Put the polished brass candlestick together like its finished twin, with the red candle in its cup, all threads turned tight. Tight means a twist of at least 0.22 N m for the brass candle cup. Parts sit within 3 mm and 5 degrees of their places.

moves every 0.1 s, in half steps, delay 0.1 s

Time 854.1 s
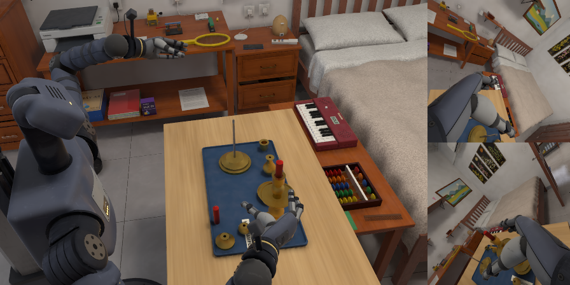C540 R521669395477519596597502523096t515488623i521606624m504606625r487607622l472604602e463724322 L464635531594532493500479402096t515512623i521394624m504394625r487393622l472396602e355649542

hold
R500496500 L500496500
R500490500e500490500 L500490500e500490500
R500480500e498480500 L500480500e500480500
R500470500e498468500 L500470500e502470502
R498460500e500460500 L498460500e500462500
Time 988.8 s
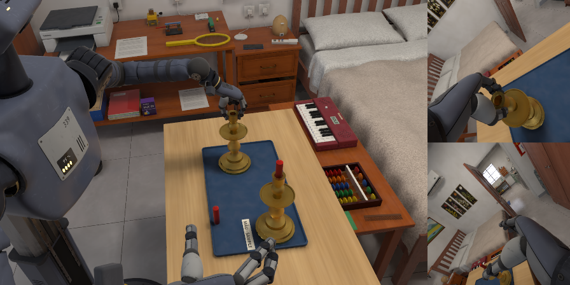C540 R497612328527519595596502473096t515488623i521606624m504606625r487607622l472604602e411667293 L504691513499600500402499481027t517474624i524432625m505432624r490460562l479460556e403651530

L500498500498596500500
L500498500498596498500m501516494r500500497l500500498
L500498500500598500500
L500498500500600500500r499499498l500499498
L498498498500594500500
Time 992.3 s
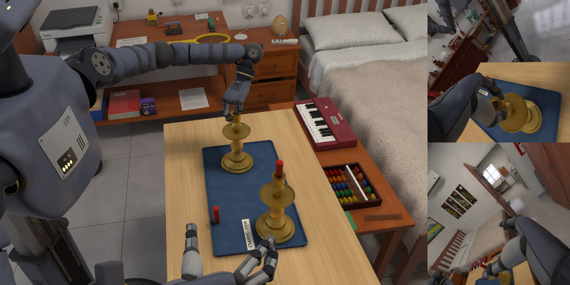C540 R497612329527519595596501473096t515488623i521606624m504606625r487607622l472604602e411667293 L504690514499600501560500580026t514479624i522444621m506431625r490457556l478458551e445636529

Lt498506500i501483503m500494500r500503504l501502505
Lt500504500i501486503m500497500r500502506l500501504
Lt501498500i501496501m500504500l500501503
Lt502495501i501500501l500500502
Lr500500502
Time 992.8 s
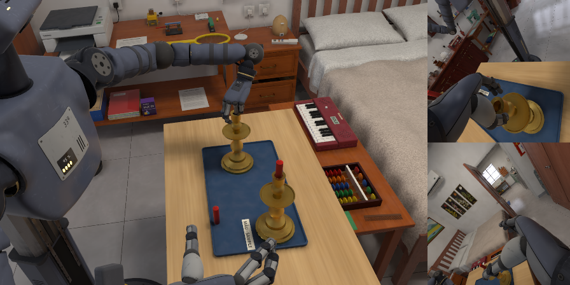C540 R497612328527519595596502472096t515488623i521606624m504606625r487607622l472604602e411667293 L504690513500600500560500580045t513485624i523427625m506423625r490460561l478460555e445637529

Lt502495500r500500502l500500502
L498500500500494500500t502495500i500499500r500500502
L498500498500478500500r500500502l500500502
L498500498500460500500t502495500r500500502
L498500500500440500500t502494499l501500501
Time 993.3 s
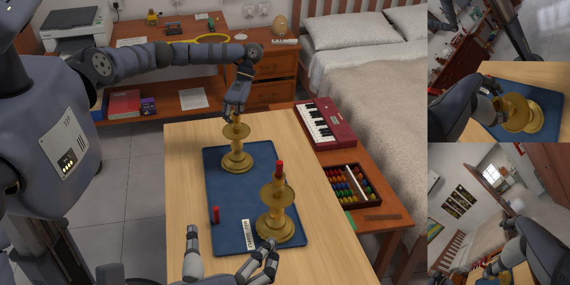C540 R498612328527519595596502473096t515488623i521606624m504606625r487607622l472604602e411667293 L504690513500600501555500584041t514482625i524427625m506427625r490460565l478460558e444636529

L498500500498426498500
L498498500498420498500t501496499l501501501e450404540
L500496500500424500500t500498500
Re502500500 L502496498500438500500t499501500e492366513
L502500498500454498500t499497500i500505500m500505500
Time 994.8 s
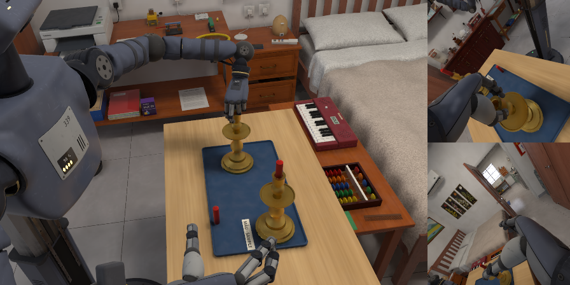C540 R498612328527519595596502473096t515488623i521606624m504606625r487607622l472604602e411667293 L504690513501600500537500593029t516478625i524440625m506428626r490460566l479461560e439633533

L500498498500532502500i500506500
L503498496500524500500i500506500
Lt497493499i499503499m500503499
Lt498480495i498507496m500509497r500500498l500500498
L501500496500502500500t499468490i496512494m499514495r500500497
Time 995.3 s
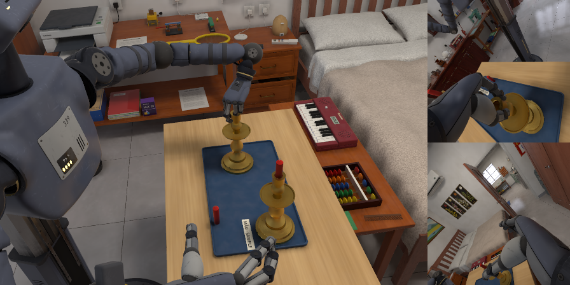C540 R497612328527519595596502473096t515488623i521606624m504606625r487607622l472604602e411667293 L504690513500600500559500581025t519478625i524447626m506429625r490460566l479461560e445636529

Lt500466488i496515493m499514495l501500497
L500498498500500500500t500466487i496516493m499512496r500500497
Lr500500497l501499497
Lt499469488i497515494m500514495
Lt498476490i498512495r500500497l500500498
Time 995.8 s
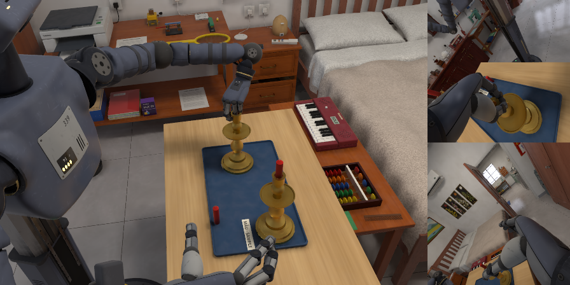C540 R497612329527519595596501473096t515488623i521606624m504606625r487607622l472604602e411667293 L503691514499600500559500581004t521463622i521453623m505437623r490460562l479461556e445636529

R503502496 Lt498475489i497512495m500513495r500500497l500500498
Lt498476489i495511495
L508498491t496487495i498502499m500506498r500500501l500500501
L508498489500502498500t494506500i500483502m500495500r500501503l500500503
Lt493517502i502473502m500490501r499500506
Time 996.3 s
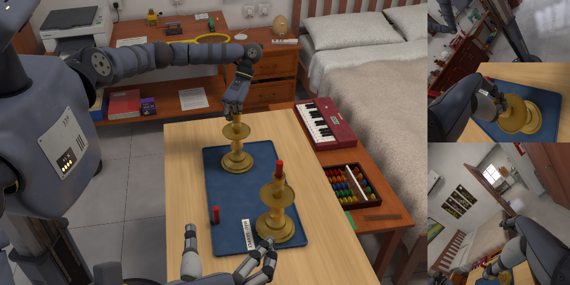C540 R497612328527519595596501473096t515488623i521606624m504606625r487607622l472604602e411667293 L503690514499600500559500581004t522464622i523454624m506437624r491460559l479460553e445636529

L506500491500494498500t492518502i501476502m500489502l500500502
L505498493500476498500t489518501i500485500m500492501l500500502
L505498495498454500500t489511500m500498500r500500502
L500500500498432500500i499499499l500500502
L498500502500420500500t498500500r500500501e442428540
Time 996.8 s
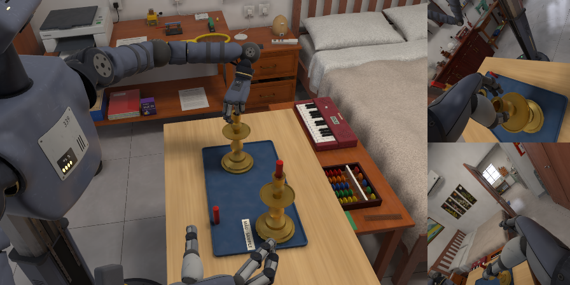C540 R497612328527519595596502472096t515488623i521606624m504606625r487607622l472604602e411667293 L504690512500600500545500589043t514484624i524427626m506426625r490460565l478461558e442635531

R497498504 L497498504500416500500t502495500e456372539
L500496498498416498500t504494500l501500501
L502498498500412498500
L502500498502410500500e487380494
R501500496 L499500504500422500500e478432496
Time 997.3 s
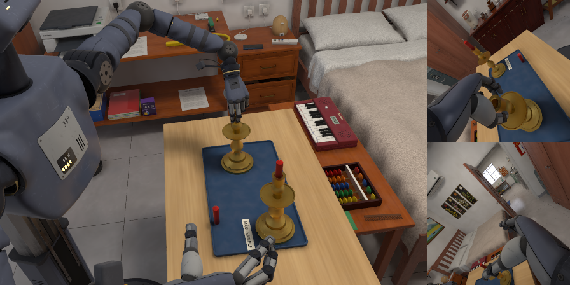C540 R497612329527519595596501473096t515488623i521606624m504606625r487607622l472604602e411667293 L504690512500600500470500596039t514481624i523427625m506427625r490460566l479461559e433603538

L497500504498440498500t500498500i500502500m500503500e476464500
L497500504500462498500t500496500i500504500m500500501
L499500504m500501500e489498502
L501502504500514500500t500496500i500504500m500501499e491522506
L502502502500542500500t500497500i500504500
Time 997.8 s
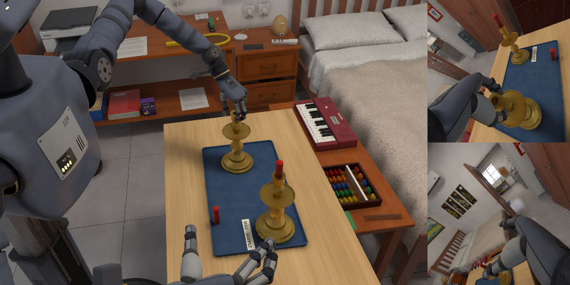C540 R497612328527518595596501473096t515488623i521606624m504606625r487607622l472604602e411667293 L504690512500600500430500571035t515477624i523430625m507424626r490460566l479461559e428593537

L500502502502572500500t500497500i500504500
L500502502500594500500t500497500i500504500
L500500500500604500500t500497500i500504500
L498500500500606502500t500497500i500504500
L500500500502592502500t500501500i500504500
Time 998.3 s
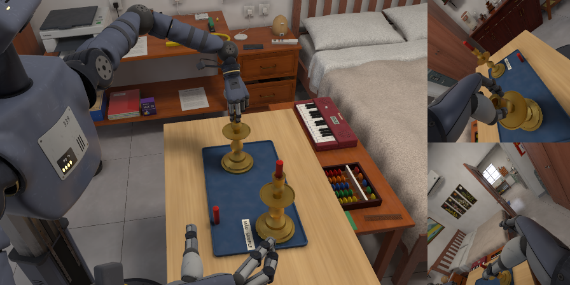C540 R497612328527519595596502473096t515488623i521606624m504606625r487607622l472604602e411667293 L504690513501600500490500599028t515474624i523436625m506426625r490460566l479461559e433613538

L502500498502572500500i500504500
L503498496502554500500t497502500i500504500
L503498496500544500500i500505500
L503500496500532500500i500505500
L503500496500524500500i500505500
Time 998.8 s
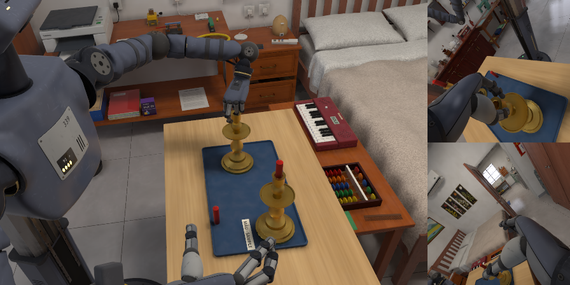C540 R497612328527519595596501473096t515488623i521606624m504606625r487607622l472604602e411667293 L504690513500600500551500586028t519477625i523442625m506426625r490460566l479461559e443630532

Li500505500
L503500494500504500500t497494499i500502499m500501500
Lt498481495i498507496m500508498r500499498l500500499
Lt499469490i497512494m499513496r500500497l500500497
L500500498500500500500t500465487i497514493m499514495
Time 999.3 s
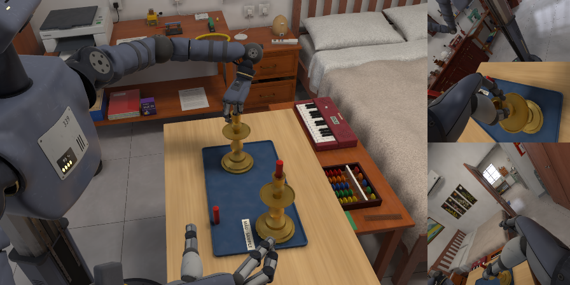C540 R497612328527519595596501473096t515488623i521606624m504606625r487607622l472604602e411667293 L504690513500600500559500580024t519476625i524446625m506428625r490460566l479461559e445632530

Li496516493m499510497r500500497
Lm500511497r500500497l501499498
Lt498479490i498510496l501499498
Li502512495r500500497l501499498
Lt498481491i501515494m500508497l500500498
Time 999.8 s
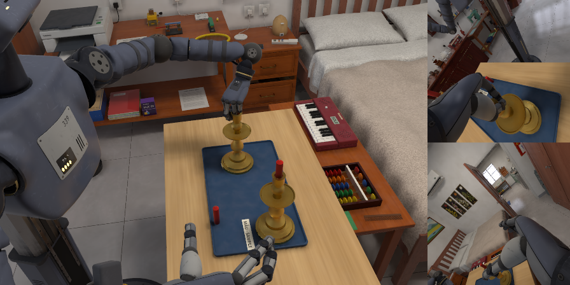C540 R497612328527519595596501473096t515488623i521606624m504606625r487607622l472604602e411667293 L503690514499600501560500580000t521458620i518451623m506438622r490460561l479460555e445632530

Lt497480491m499509497r500499497l500500498
Lt497481490i498517493l500500498
Lt498482490i498515494
L510500492t496493495i499506497m500503498r500500501l500500501
L510500492498500498500t493511501i499489501m500493501r500500504l500501504
